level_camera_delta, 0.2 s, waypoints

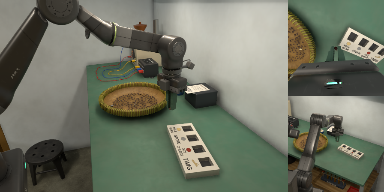R 88 371 708, -1 100 0, 59 1 -80, 11. Camera 467, -2 42 91, 100 5 0

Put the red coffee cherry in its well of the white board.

R515500464500469500499
